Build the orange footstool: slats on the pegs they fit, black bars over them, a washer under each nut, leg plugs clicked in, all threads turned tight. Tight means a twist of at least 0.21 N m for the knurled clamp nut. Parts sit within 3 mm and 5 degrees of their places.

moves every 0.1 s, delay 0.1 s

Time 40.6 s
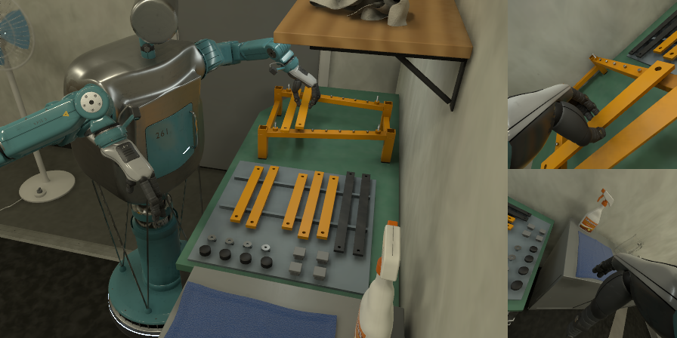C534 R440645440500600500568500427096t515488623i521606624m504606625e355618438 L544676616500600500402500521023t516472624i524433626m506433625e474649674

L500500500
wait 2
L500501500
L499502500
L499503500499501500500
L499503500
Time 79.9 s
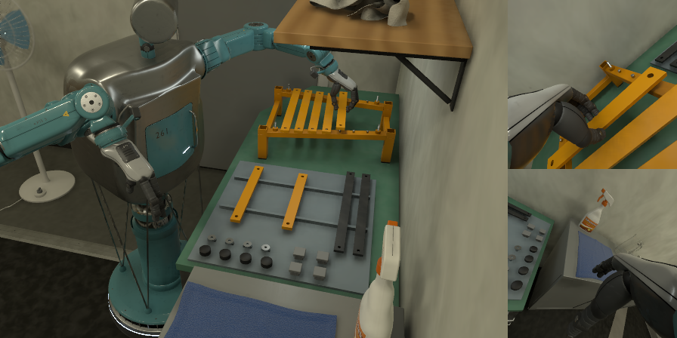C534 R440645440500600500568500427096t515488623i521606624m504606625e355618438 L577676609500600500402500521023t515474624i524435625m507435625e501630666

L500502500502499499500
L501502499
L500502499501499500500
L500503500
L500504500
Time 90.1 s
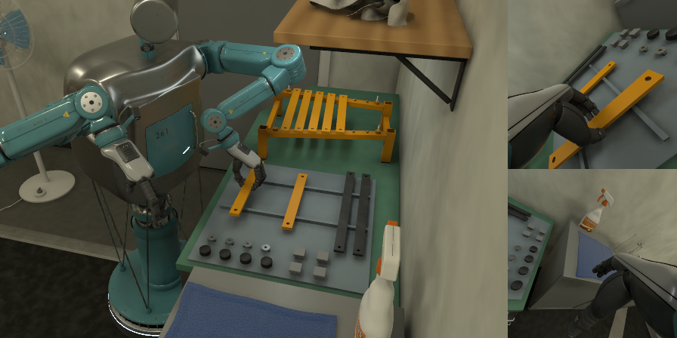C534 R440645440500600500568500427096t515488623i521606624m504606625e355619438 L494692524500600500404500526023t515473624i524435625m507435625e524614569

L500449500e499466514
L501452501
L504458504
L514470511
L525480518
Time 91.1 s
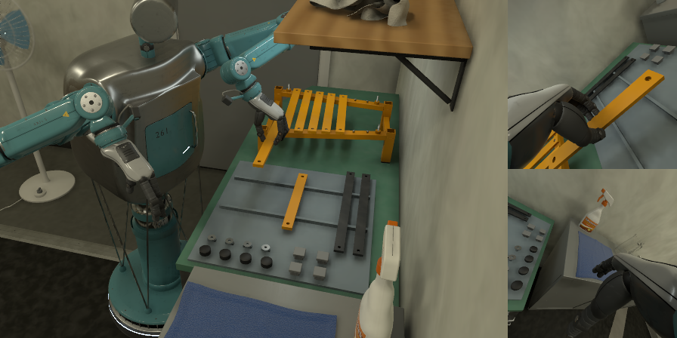C534 R440645440500600500568500427096t515488623i521606624m504606625e355619438 L515664540500600500403500525023t515473624i524435625m507435625e530604610

L541499536e492516562
L540499537e486515558
L540499536500499500500
L540499536
L540499537500499499500
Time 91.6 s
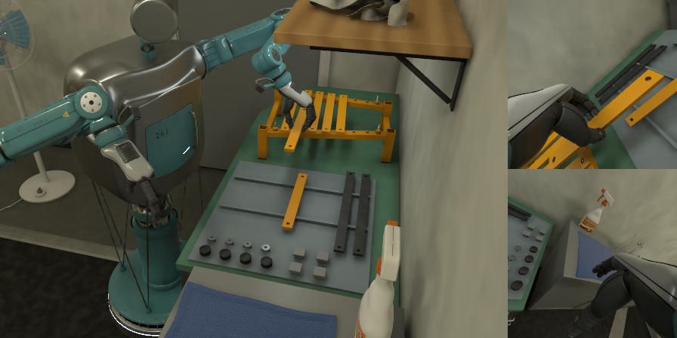C534 R440645440500600500568500427096t515488623i521606624m504606625e355619438 L537664559499600500403499524023t515473624i524435625m507435625e522613641

L539499537
L540499537501499499500
L540499537501499500500
L540499536500499500500
L540499536
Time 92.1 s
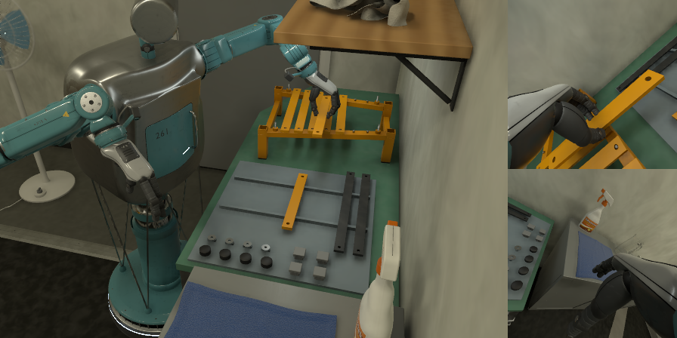C534 R440645440500600500568500427096t515488623i521606624m504606625e355619438 L558664579499600500403499523023t515473624i524435625m507435625e512622656

L540499537500499499500
L539499536
L538499535
L535500532
L530502528500499500500
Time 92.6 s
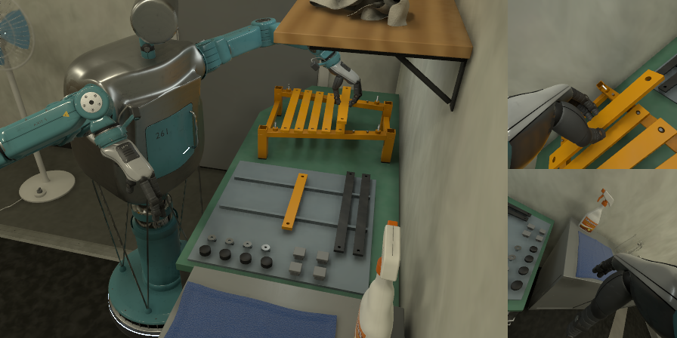C534 R440645440500600500568500427096t515488623i521606624m504606625e355619438 L579663599500600500402500522023t515473624i524435625m507435625e508625660

L522510520t503475492
L514519513
L507522506
L502520502
L500515500
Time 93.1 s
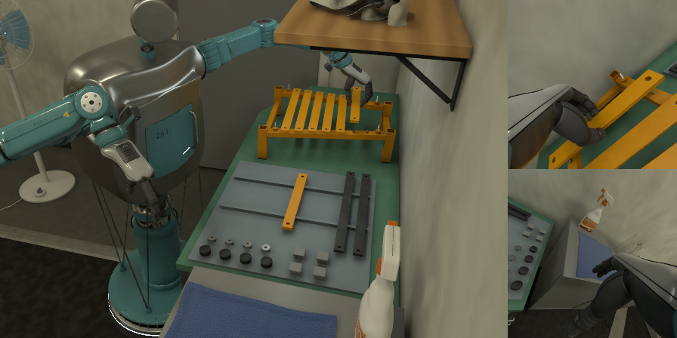C534 R440645440500600500568500427096t515488623i521606624m504606625e355619438 L588671607499600500402499521023t515473625i524435625m507435625e509626660

L500509500
L500505500
L499503499
hold
L500501500
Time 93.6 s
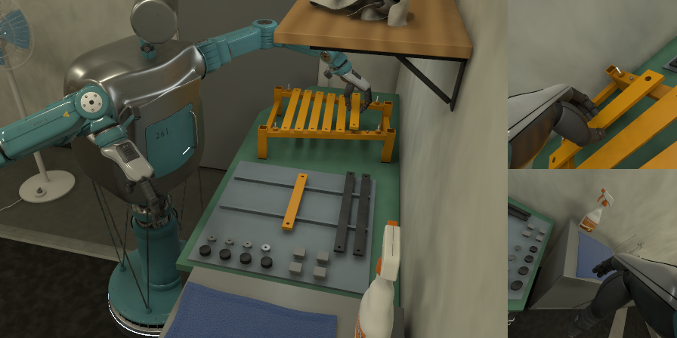C534 R440645440500600500568500427096t515488623i521606624m504606625e355619438 L588676607500600500402500521023t515473625i524435625m507435625e509626660

hold
hold
hold
L500501500501499500500
L500502500
L500503500501499500500
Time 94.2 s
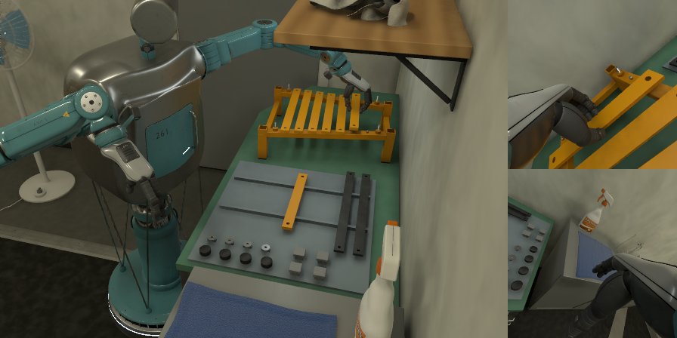C534 R440645440500600500568500427096t515488623i521606624m504606625e355619438 L588676607500600500402500520023t515473625i524435625m507435625e509626660

L500504500
L500505500
L500505500
L500505500
L500504500
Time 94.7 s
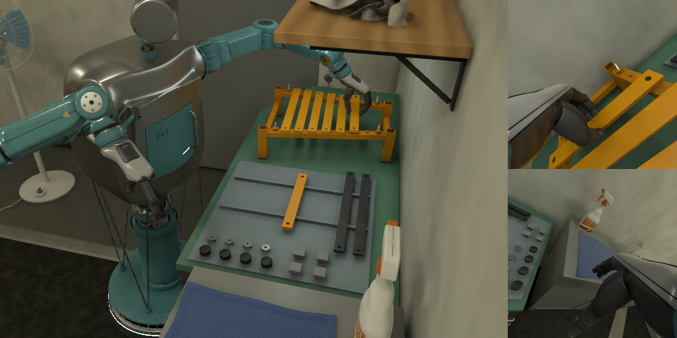C534 R440645440500600500568500427096t515488623i521606624m504606625e355619438 L588679607500600501402499520023t515473625i524435625m507435625e509626659

L500502500
hold
L500500500
hold
Lt503481495i498509498m499509497
Lt501493498i499503499m500503499
Lt500501500i500499500m500499500
Lt500501500m500499500
Lt500502500i500498500m500498500
Lt500502500i500498500m500498500
Lt500503500i500496500m500496500
Lt500504500i500498500m500497500
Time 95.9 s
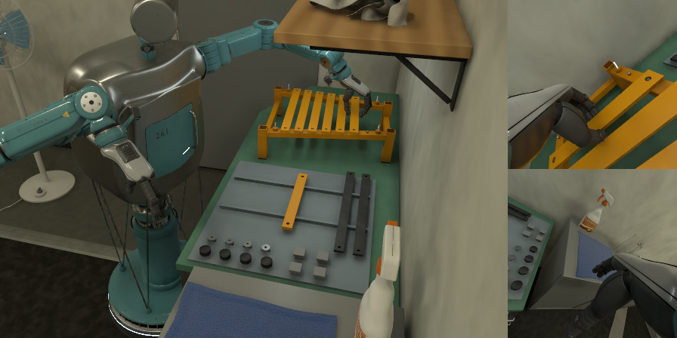C534 R440645440500600500568500427096t515488623i521606624m504606625e355619438 L588680607500600501402500520029t515476625i524432625m507432626e509626659

hold
Lt500504500
Lt500504500
Lt500505500
L499498500m500499500
L499493500i500499500
L499486500
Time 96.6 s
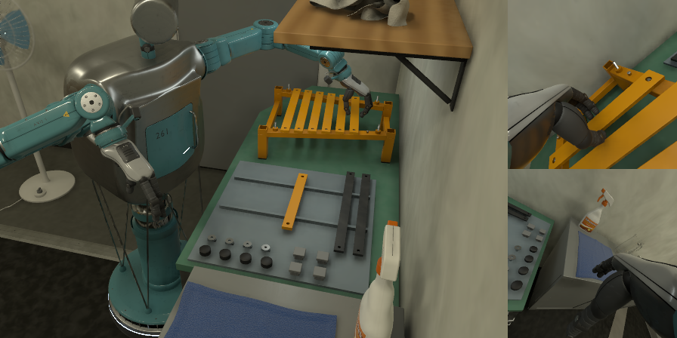C534 R440645440500600500568500427096t515488623i521606624m504606625e355619438 L588679607500600501402499520033t515477624i524430625m507429626e509626659

L498477498m500500499
L495471493t500499500
L489476482t500497500
L482485471500501500500
L476493463
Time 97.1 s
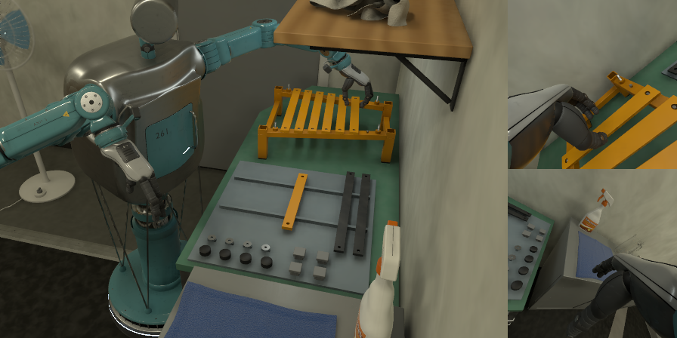C534 R439645440500600500568500427096t515488623i521606624m504606625e355619438 L585668602500600501402500520035t515479624i524429625m507429625e510625658

L473497457
L471499454500501500500
L470499453e517491481
L470499453500501500500e518488477
L470498453500501500500
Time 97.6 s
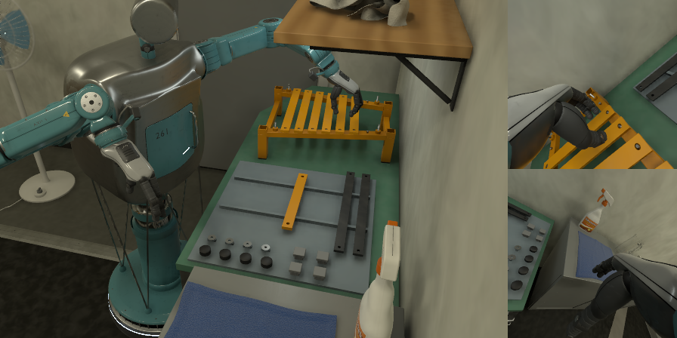C534 R440645440500600500568500427096t515488623i521606624m504606625e355619438 L571666581500600501402500521034t515478624i524429625m507428625e516622652

L470500454499502501500
L470502454
L471508455
L471515455500501500500e518495459
L472519456e516497456
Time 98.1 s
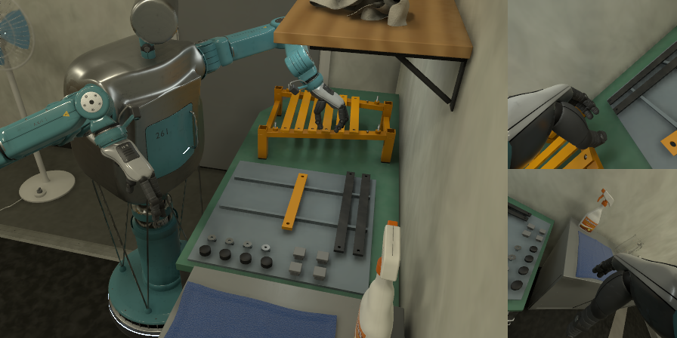C534 R439645440500600500568500427096t515488623i521606624m504606625e356619437 L554668553500600500403500523034t515478624i524429625m507428625e528617630

L472521457499501500500e513501454
L472521457499501500500e510503451
L472521457e507505448
L473521457500501500500e504508449
L474521459500502500500e500510451
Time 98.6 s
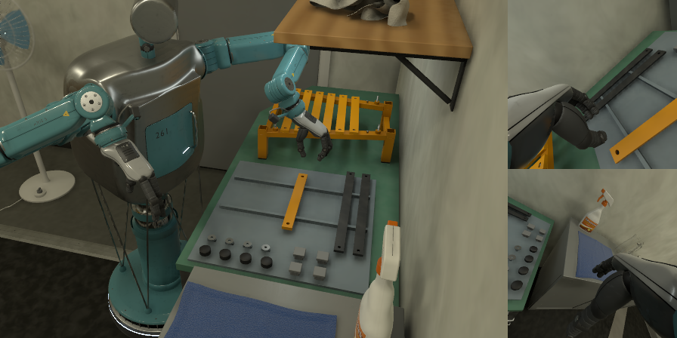C534 R439645440500600500568500427096t515488623i521606624m504606625e355619438 L539679530500600500403500525034t515478624i524429625m507428625e533619603

L478522465e498512459
L482524473e496514466
L489525483e497514478
L495523492
L498517498
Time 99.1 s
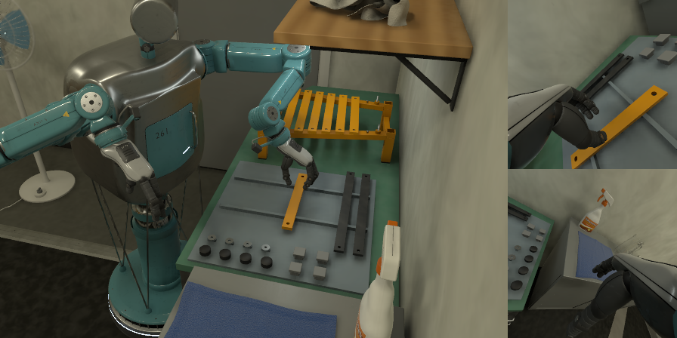C534 R439645440500600500568500427096t515488623i521606624m504606625e355619438 L529692515500600501403500526034t515478624i524429625m507428625e532626587

L499511500
L500506500
L500503500
L500502500
hold
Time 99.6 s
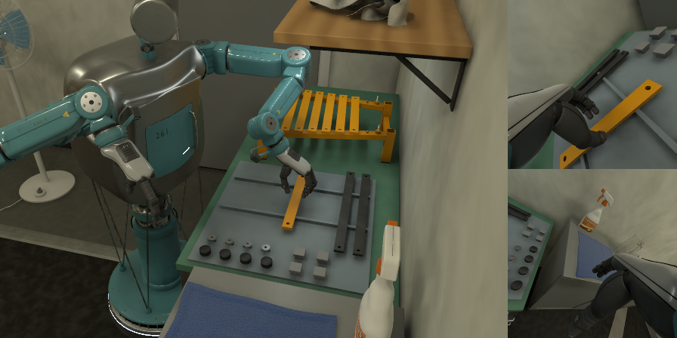C534 R440645440500600500568500427096t515488623i521606624m504606625e355619438 L529696515500600500403500526034t515478624i524429625m507428625e532628586

hold
hold
L500506500
L500511499
L500512499
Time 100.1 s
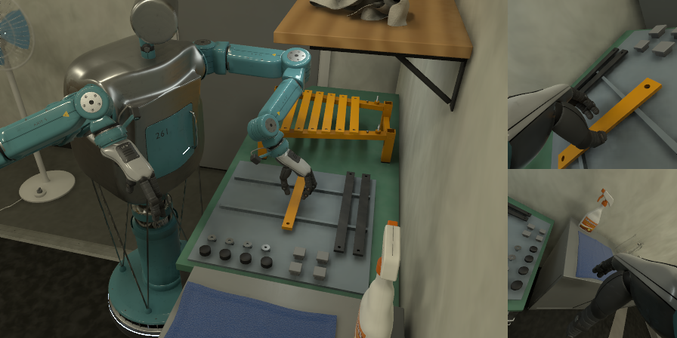C534 R439645440500600500568500427096t515488623i521606624m504606625e355619438 L529699514500600500403500526034t515478624i524429625m507428625e531630586

L500509500
L500506500
L501504500
hold
hold
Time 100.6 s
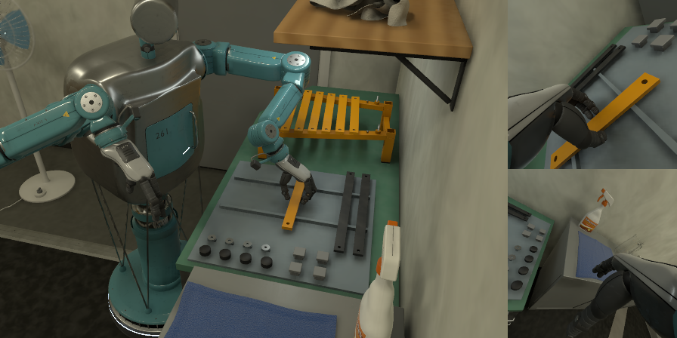C534 R440645440500600500568500427096t515488623i521606624m504606625e355619438 L529702514500600500404500526034t515478624i524429625m507428625e531632586

Lt500498500i500503500m500502500
Lt500495500i500505500m500504500
L500500500m500504500
Lt500496500i500505500m500504500
Lt500501500i499500500m500504500
Lm500504500
Lt501495499i499503499m499501499
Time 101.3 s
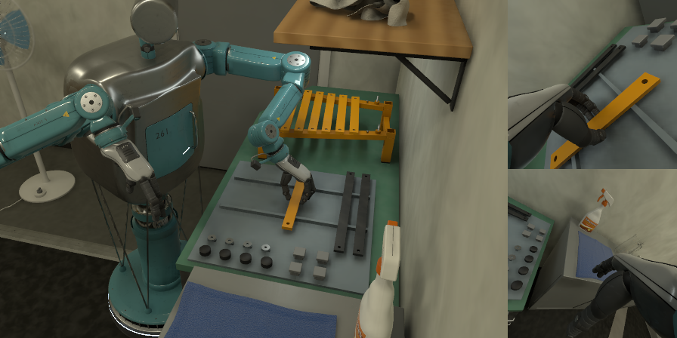C534 R440645440500600500568500427096t515488623i521606624m504606625e355619438 L529702514500600500403500526028t515476624i523433625m507434625e531632586

Lt501484496i499508498m499504498
Lt502476493i499512497m499508497
Lt502476493i499512497m500510497
Lm500510496
hold
Li498512496
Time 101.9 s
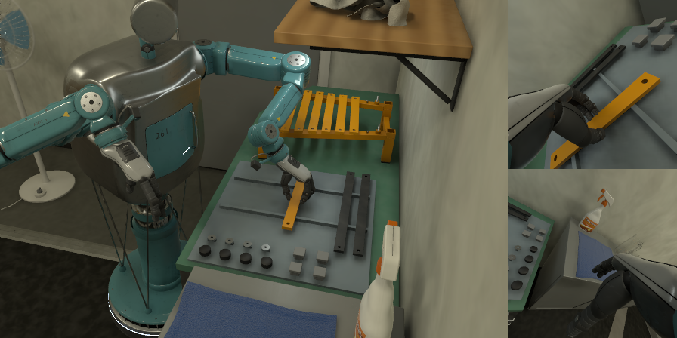C534 R440645440500600500568500427096t515488623i521606624m504606625e355619438 L529702514500600500403500526024t515473624i524435625m507434625e531632586

hold
hold
L500491500
L500480500e501486502
L500468500e501479503
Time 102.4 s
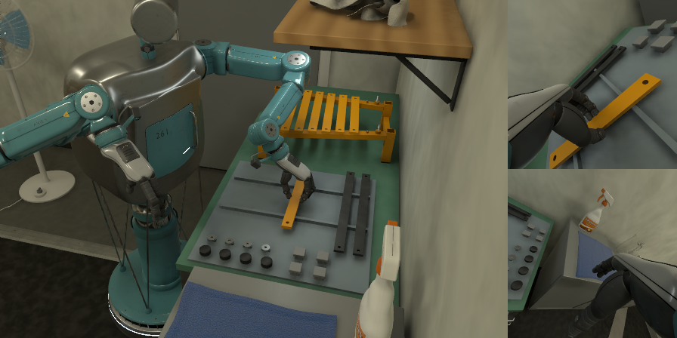C534 R440645440500600500568500427096t515488623i521606624m504606625e355619438 L529698514500600500404500526023t515473624i524435625m507434625e532629586

L499459500e501477505
L500452500e500474505
L500449500e499473505
L501452501e499475507
L503458504e499478510
